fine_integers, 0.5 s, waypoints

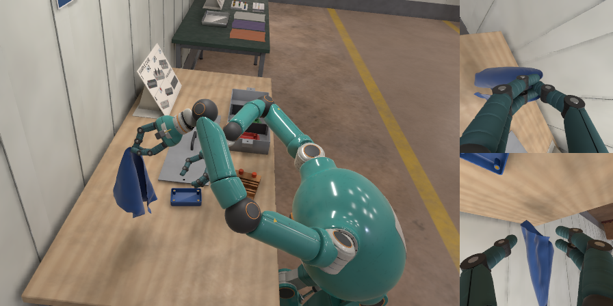R 551 -96 183, 60 56 -57, -69 73 0, 59, tips 0 -39 145, 12 37 146, -12 38 147. L 690 75 427, 82 3 -57, 52 -45 72, 0, tips 0 3 144, 12 -3 148, -12 -3 146. Base. Camera 440 984 1087, -2 -81 -58, -100 -4 8
55096,-9595,18343,-8171,20562,4224,5913,0,-3873,14523,1152,3742,14643,-1151,3758,14664,69009,7545,42696,20666,12944,11025,0,0,305,14383,1151,-309,14788,-1152,-269,14584,0,0,0

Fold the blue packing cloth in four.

55098,-9598,18344,-8170,20561,4222,5964,0,-3854,14526,1151,3778,14647,-1152,3744,14668,68742,6997,42708,18130,15052,9431,0,0,-2171,12681,1151,2224,13288,-1152,1741,13373,-4,-1,3
